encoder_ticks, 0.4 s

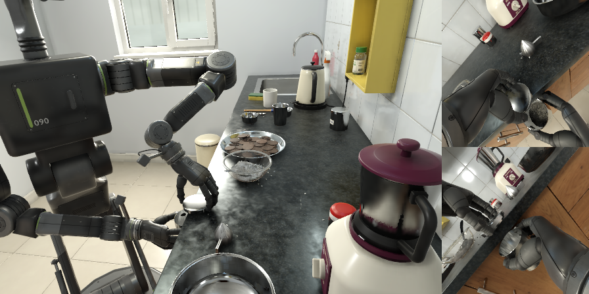R joints 10 -1 -59 74 -125 -9 -139, 347 237 853, 3 100 -9, 100 -3 0, 68, tips 15 6 124, 21 88 125, 4 89 125, -12 90 122, -28 89 109. L joints 93 55 -122 131 -144 84 -58, 375 257 927, 0 -1 -100, -84 -54 0, 72, tips 15 -2 124, 22 -89 125, 4 -89 125, -13 -82 121, -28 -84 109. Torso joints 370. Camera 980 -40 1410, -76 50 -42, 57 82 -6
2160,2041,1372,2891,621,1942,470,68,15,6,124,21,88,125,4,89,125,-12,90,122,-28,89,109,3102,2670,656,3542,411,3003,1386,72,15,-2,124,22,-89,125,4,-89,125,-13,-82,121,-28,-84,109,370

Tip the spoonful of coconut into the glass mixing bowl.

2160,2041,1372,2892,621,1942,470,53,16,28,123,20,76,125,4,83,124,-12,87,122,-28,90,109,3074,2619,667,3592,410,3077,1461,57,16,-34,122,21,-71,124,4,-80,125,-13,-79,121,-28,-84,109,370
